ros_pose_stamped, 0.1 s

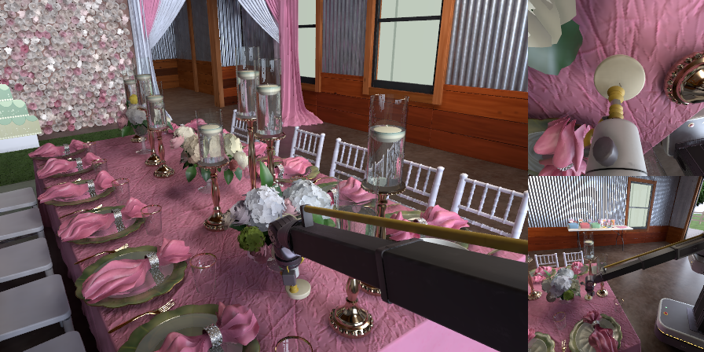R 870 533 57, 15 -9 -98, 0 -100 9, 0. Camera -12 417 711, 92 19 -35, 19 -98 -4
pose: {position: {x: 0.8699, y: 0.5331, z: 0.0567}, orientation: {x: 0.996, y: 0.001, z: 0.077, w: 0.045}}
gripper: {position: 0.0000}

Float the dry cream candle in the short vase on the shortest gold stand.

pose: {position: {x: 0.8657, y: 0.5329, z: 0.0786}, orientation: {x: 0.996, y: 0.001, z: 0.077, w: 0.046}}
